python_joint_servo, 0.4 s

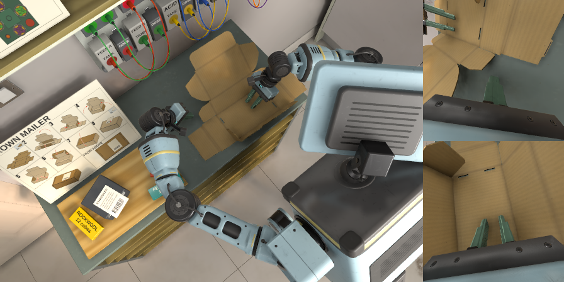R joints 107 29 -74 92 91 -71 150, 554 -33 18, 2 52 -86, 100 -2 0, 24. L joints 114 34 -81 56 -61 77 -164, 660 194 29, -2 -64 -77, 1 77 -64, 0. Torso joints 323. Base. Camera 218 367 1165, 26 -15 -95, -61 -79 -4
right.servo_j([1.860, 0.510, -1.292, 1.607, 1.592, -1.238, 2.614])
right.gripper.move(0.024)
left.servo_j([1.989, 0.590, -1.408, 0.979, -1.058, 1.346, -2.862])
left.gripper.move(0.000)
torso.move(0.323)
base.move(0.000, 0.000, 0.000)

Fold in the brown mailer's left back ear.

right.servo_j([1.851, 0.506, -1.302, 1.600, 1.587, -1.239, 2.608])
left.servo_j([1.998, 0.690, -1.408, 1.300, -1.099, 1.248, -2.652])
